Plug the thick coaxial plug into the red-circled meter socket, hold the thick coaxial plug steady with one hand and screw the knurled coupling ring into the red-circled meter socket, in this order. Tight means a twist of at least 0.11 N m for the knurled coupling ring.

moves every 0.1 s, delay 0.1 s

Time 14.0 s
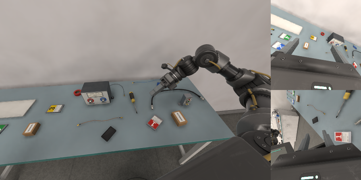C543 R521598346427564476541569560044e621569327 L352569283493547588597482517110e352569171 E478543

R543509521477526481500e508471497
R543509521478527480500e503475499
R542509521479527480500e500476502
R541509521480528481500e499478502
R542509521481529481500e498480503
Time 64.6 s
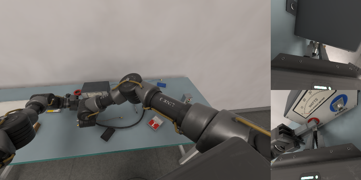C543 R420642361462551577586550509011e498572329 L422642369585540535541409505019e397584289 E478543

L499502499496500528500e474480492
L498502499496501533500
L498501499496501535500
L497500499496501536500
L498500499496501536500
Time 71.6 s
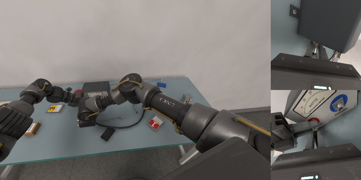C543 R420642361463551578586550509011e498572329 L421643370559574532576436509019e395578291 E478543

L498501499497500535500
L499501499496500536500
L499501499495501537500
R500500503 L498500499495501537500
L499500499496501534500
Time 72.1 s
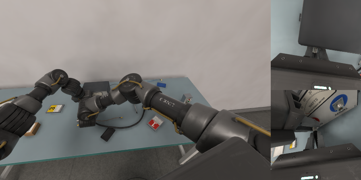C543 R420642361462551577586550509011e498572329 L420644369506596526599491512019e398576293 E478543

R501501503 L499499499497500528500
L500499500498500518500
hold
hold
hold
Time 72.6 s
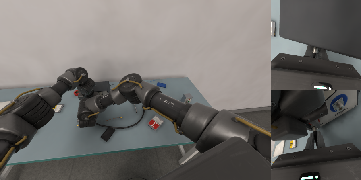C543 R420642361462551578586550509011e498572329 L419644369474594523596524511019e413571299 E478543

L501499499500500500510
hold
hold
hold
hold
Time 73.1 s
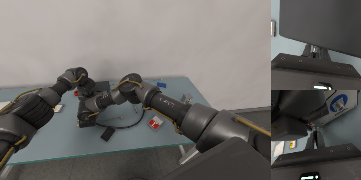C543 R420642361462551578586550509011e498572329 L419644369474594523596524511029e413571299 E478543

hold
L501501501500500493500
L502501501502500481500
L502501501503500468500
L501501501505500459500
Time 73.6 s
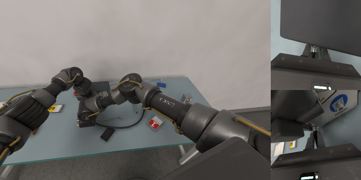C543 R419642361462551577586550509011e498572329 L420644369488596524599509511029e408572298 E478543

L502499501506500455500
L502499501506500454500
L502498501505500458500
L502499501504500467500e499500499
L503499501503500474500e509492508
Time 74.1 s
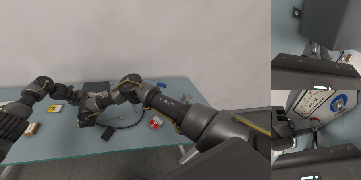C543 R420642361463551578586550509011e498572329 L421643369553579531581442509029e392580289 E478543

L502499502503500478500
L501498503503499476500
L500497504504498472500
L501498499503500472483
L501500497502501482500
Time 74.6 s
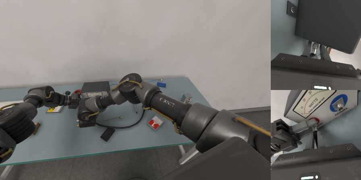C543 R420642361462551577586550509011e498572329 L421642370580549536550414506029e397579291 E478543

hold
L502500501
hold
hold
hold
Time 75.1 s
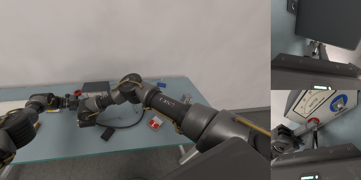C543 R420642361462551578586550509011e498572329 L421642369585540535541409505019e397584290 E478543

L501501501500500500490e495501497
Le490501494
L501501501499500501500e486499493
L501502501498500510500
L501502501497500521500
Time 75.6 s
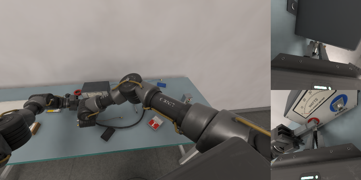C543 R420642362463551578586550509011e498572329 L421642369584541535542409505019e394584288 E478543

L500503501496500530500
L499502501496500534500
L498502500496500536500
L498501500496501537500
L498501500496501536500
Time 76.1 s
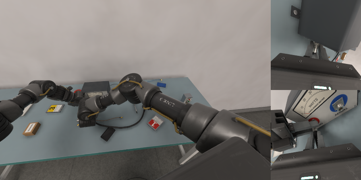C543 R420642362463551578586550509011e498572329 L421643370556577532579439510019e386573287 E478543

L499501500496501536500
L499501500496500536500
L499500500496500536500
R500500503 L498500500496500533500
R501500503 L499499501496501528510
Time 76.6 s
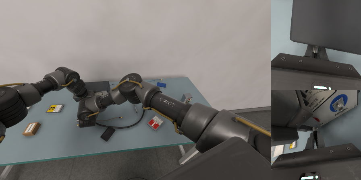C543 R420642361462551578586550509011e498572329 L419644369493597525599504512019e400561296 E478543

L500499501498500517500
hold
L499500500
L500501500500500497500
L502501500501500487500
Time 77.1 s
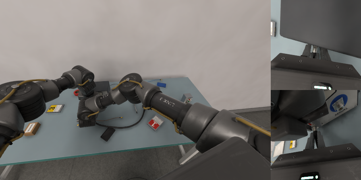C543 R420642361463551578586550509011e498572329 L419643369474594523596524511029e414559301 E478543

L503501500502500474500
L501501500504500463500
L501500500505500457500
L502499501505500454500
L503498501505500453500
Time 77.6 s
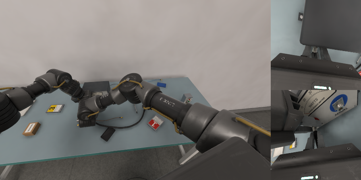C543 R420642361463551578586550509011e499572329 L421643369522593528596474511029e395563293 E478543

L503499501506500453500
L502499501506500454500
L502498501505500458500
L502498501505500464483
L502498501503500477500
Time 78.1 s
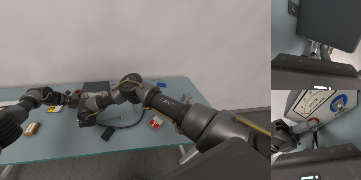C543 R420642361463551578586550509011e499572329 L422643370578552534553415507029e390579287 E478543

hold
hold
L500500500500500501500
L500501500499499510500
L500502500498500521500e478481495
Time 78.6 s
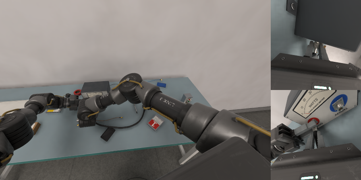C543 R420642361462551577586550509011e498572329 L422642369584541535542409505019e395584289 E478543

L499502500497501530490
L498502499496501534500
L497501499496500536500
L497500499496500536500
L498500499496500536500
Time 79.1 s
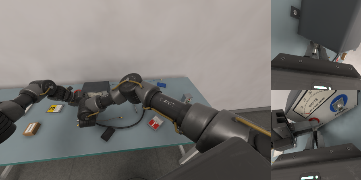C543 R420642361462551577586550509011e498572329 L421644370555577532579439509019e387574287 E478543

L498500499496501536500
L498499499495501537500
L499499499495500536500
L499499500496500533500
L499498500497500527510
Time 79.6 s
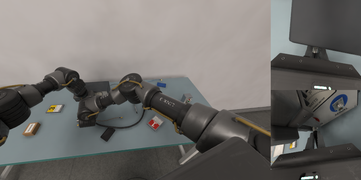C543 R420642361462551577586550509011e498572329 L420644369499597525599498512019e401563296 E478543

L500498500498500517500
L501498500499500507500
hold
L500501500500500498500
L501502501501500487500
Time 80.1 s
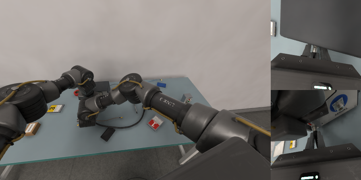C543 R420642361463551577586550509011e498572329 L419643369474594523596524511029e414561301 E478543

L502502500503500474500
L501501500504500463500
L502500500505500457500
L503499501505500454500
L503498501505500453500
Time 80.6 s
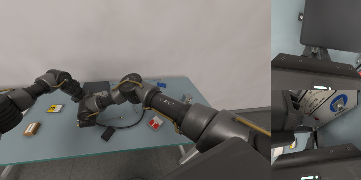C543 R420642362463551578586550509011e499572329 L421644369522593528596474511029e395565293 E478543

L503498502506500454500
L503499501506500455500
L502499501505499458500
L502498501505499463483
L502497501503500476500
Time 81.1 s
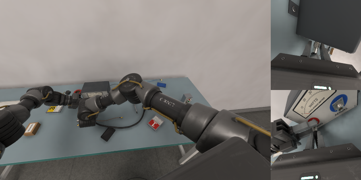C543 R420642361463551578586550509011e499572329 L422643369578553535554416507029e391579288 E478543

L501499499502501489500
hold
L499500500500500500500
L499501501499499509500
L499502501498499520490
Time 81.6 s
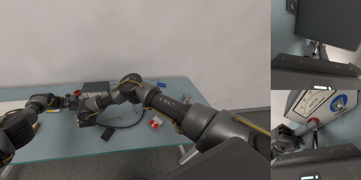C543 R420642361462551577586550509011e498572329 L422642369584540535541409505019e396584289 E478543

L499503500496500529500e475480493
L499502500495501533500
L498502499496501535500
L498501500496501536500
L498501500496501536500
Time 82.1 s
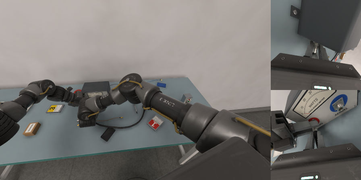C543 R420642362463551578586550509011e498572329 L421644370553579532581442510019e388576287 E478543

L498501500496501536500
L499500500496501537500
L499500500496500536500
L499500500496500534500
L499499500496500529500
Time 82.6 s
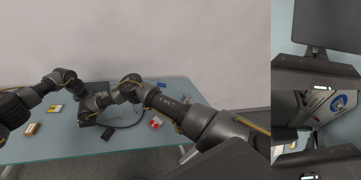C543 R420642361462551577586550509011e498572329 L419644369496597526599501512019e399565295 E478543

L500499500497501519500
hold
L501499500500500502500
L501499500500500500500
hold
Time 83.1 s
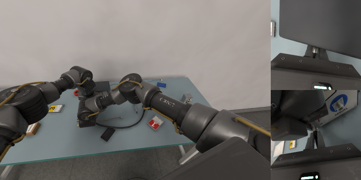C543 R420642361463551578586550509011e498572329 L419644369474594523596524511019e414563301 E478543

L501500500500500500500
hold
hold
hold
L500500500
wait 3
L500500500500500500510
hold
hold
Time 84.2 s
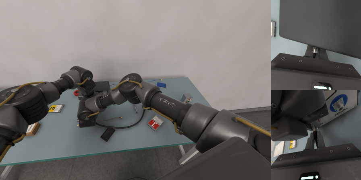C543 R420642361462551577586550509011e498572329 L419644369474594523596524511019e414563301 E478543

hold
L501500501500500499500
L502500501501500488500
L503500500502500475500
L502500499503500464500
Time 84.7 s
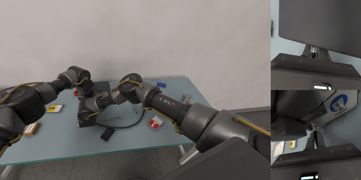C543 R419642361462551577586550509011e498572329 L419644369482596524598515511029e411563300 E478543

L502500500505500458500
L502499501506500454500
L503498501506500453500
L503497501505500456500
L503498501505500459500
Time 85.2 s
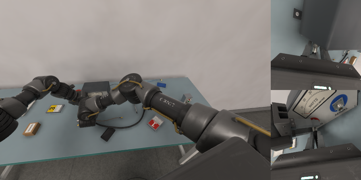C543 R420642361463551578586550509011e498572329 L421643369548582531584447510029e388572288 E478543

L503499502505499461500
L502499502505499463500e529522510
L501497501504500472483
L500498498502501485500
hold
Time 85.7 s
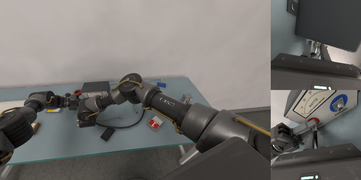C543 R420642361462551577586550509011e498572329 L421642369584541535543410505025e396582289 E478543

hold
hold
hold
L500501501499500505500
L500502501498499515500e497485504
L499502502497499523500e500479507
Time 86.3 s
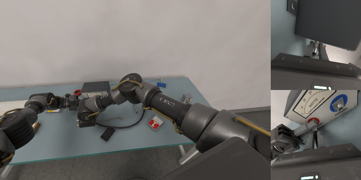C543 R420642361462551577586550509011e498572329 L421642369584541536542409505019e396583289 E478543

L500503500496501526490e495484502
L500502499496502525500
L499502498497501526500
L498501499497501530500
L498501499496500534500
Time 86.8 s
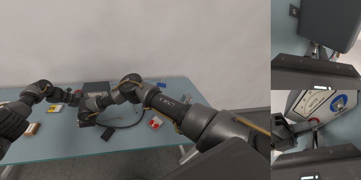C543 R420643361462551578586550509011e498572329 L421643369560573532575435509019e392578289 E478543

L499501499495500537500
L499501499496501537500
L499500499496501537500
L499500499496501535500
L499500499496500532500
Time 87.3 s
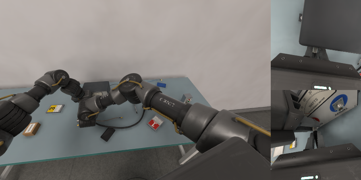C543 R420643361462551577586550509011e498572329 L420644369507596527599490512019e398572294 E478543

L500499499496500524510
L500499499498500513500
hold
hold
L500501500500500494500
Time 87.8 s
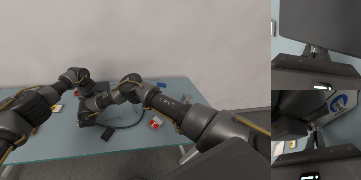C543 R420642361462551577586550509011e498572329 L419644369474594523596524511029e413568300 E478543

L502501501501500482500
L503501501503500470500
L502500500505500460500
L501500500506500455500
L502498501506500454500
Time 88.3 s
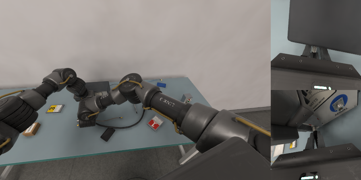C543 R420643361462551577586550509011e498572329 L420644369506596526599490512029e399571294 E478543

L503498502505500457500
L503499501504500464500
L503500501503500470500e512502506
L503500501504500473500
L501498503504499473500
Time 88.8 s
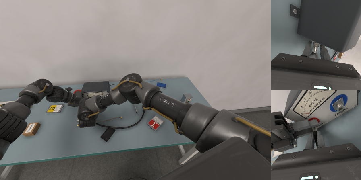C543 R420642361462551577586550509011e498572329 L421643369563570532572431509029e392578289 E478543

L500497502504499470483
L501497499503501477500
L501500497501501488500
hold
hold
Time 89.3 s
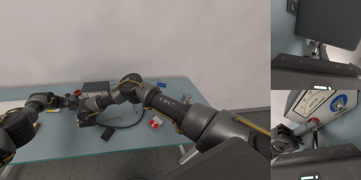C543 R420642361463551578586550509011e498572329 L421642369584541535542409505020e397584290 E478543

hold
Le492501494
L501501500500500499490e487501493
L501501500499500504500e483496491
L501502500498500514500
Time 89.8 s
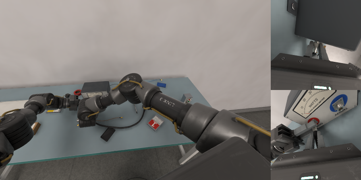C543 R420642361463551577586550509011e498572329 L421642369585539536540409505019e395584288 E478543

L500502500497500526500
L499502500496501532500
L498502500496501535500
L498501500496500536500
L498501500496500537500
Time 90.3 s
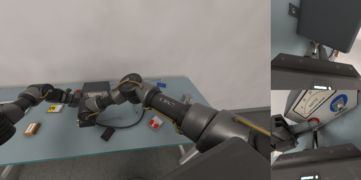C543 R420642362463551578586550509011e498572329 L421643370562572533574433509019e386574286 E478543

L499501500495500537500
L499500500495501537500
L499500500496501536500
L499500500496500534500
L499500500496500531500
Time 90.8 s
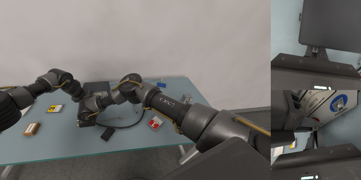C543 R420642361462551577586550509011e498572329 L420644369506596526599491511019e397562295 E478543

L499499500497500525510
L500499501498500514500
hold
hold
L501501500501500494500
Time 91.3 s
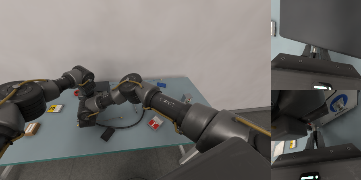C543 R420642361462551577586550509011e498572329 L419644369474594522596525511029e415559301 E478543

L502501500502500482500
L502501500503500469500
L501501500504500460500
L502500501505500455500
L503499501506500453500
